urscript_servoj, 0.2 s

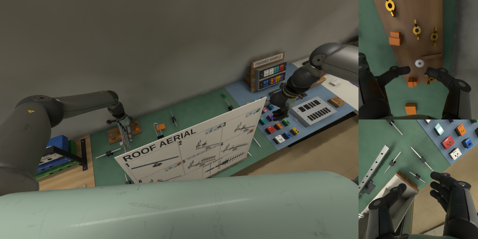R joints 100 73 -112 97 -77 1 -135, 468 -478 284, 0 0 -100, -35 -94 0, 52, tips 0 -35 144, 23 34 146, 0 34 146, -23 34 146. L joints 70 29 -118 55 -50 5 -52, 569 308 32, -2 1 -100, 100 9 -2, 30, tips 0 25 129, 23 -103 129, 0 -23 131, -23 -103 129. Torso joints 932. Base. Camera 124 -6 844, 52 -3 -85, -7 -100 0
servoj([1.7419, 1.2689, -1.9537, 1.6993, -1.3461, 0.0240, -2.3610]) # right
rq_move(150) # right
set_thumb([0.000, -0.035, 0.144]) # right
set_index([0.023, 0.034, 0.146]) # right
set_middle([0.000, 0.034, 0.146]) # right
set_ring([-0.023, 0.034, 0.146]) # right
servoj([1.2189, 0.5007, -2.0534, 0.9667, -0.8749, 0.0846, -0.9109]) # left
rq_move(194) # left
set_thumb([0.000, 0.025, 0.129]) # left
set_index([0.023, -0.103, 0.129]) # left
set_middle([0.000, -0.023, 0.131]) # left
set_ring([-0.023, -0.103, 0.129]) # left
set_torso([0.932])
set_base([0.000, 0.000, 0.0000])

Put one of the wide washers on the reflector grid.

set_index([0.023, 0.033, 0.146]) # right
servoj([1.1878, 0.4732, -2.0577, 0.9032, -0.8516, 0.1109, -0.9296]) # left
rq_move(195) # left
set_ring([-0.023, -0.102, 0.129]) # left
set_base([0.000, 0.000, -0.0003])
